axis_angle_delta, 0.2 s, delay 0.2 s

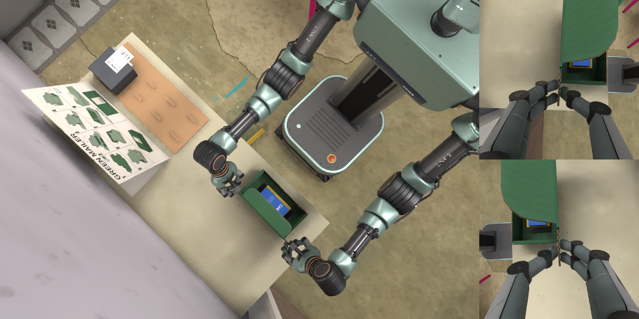R 632 -88 1004, 2 42 -91, 100 0 2, 0, tips 0 -8 145, 12 7 146, -12 7 147. L 633 171 1003, 2 -42 -91, -100 -1 -2, 0, tips 0 8 145, 12 -7 146, -12 -7 146. Base. Camera 677 -25 2337, -9 -9 -99, -72 70 0

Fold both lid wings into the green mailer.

right position: -1.4 0.3 0.0; rotation: 0.06 0.11 -0.99 22.4; thumb: 0.0 1.2 -0.6; index: 0.0 -0.9 -0.4; middle: 0.0 -1.0 -0.5
left position: -1.3 -0.4 0.0; rotation: -0.06 0.12 0.99 22.2; thumb: 0.0 -1.1 -0.6; index: 0.0 0.8 -0.4; middle: 0.0 0.9 -0.4
base: 0.0 0.0 0.0
